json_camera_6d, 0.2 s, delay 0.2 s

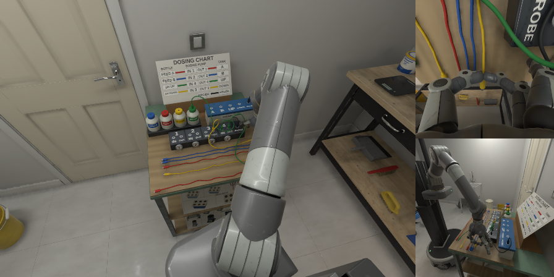R 280 -10 1125, 15 61 78, -14 -76 63, 0, tips 0 -14 159, 30 96 176, 0 6 161, -30 96 176. Base. Head -28 50. Camera 1665, 0 -64 -77
{"arm": {"position": [0.280, -0.010, 1.125], "rotation": [-0.977, 0.210, 0.029, -0.145, -0.763, 0.630], "gripper": 0.000, "thumb": [0.000, -0.014, 0.159], "index": [0.030, 0.096, 0.176], "middle": [0.000, 0.006, 0.161], "ring": [-0.030, 0.096, 0.176]}, "base": [0.000, 0.000, 0.000], "head": [-0.480, 0.878]}

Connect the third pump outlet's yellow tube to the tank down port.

{"arm": {"position": [0.277, -0.045, 1.091], "rotation": [-0.986, 0.146, 0.082, -0.061, -0.771, 0.634], "gripper": 0.000, "thumb": [0.000, 0.003, 0.147], "index": [0.030, 0.095, 0.176], "middle": [0.000, -0.020, 0.142], "ring": [-0.030, 0.095, 0.176]}, "base": [0.000, 0.000, 0.000], "head": [-0.480, 0.878]}
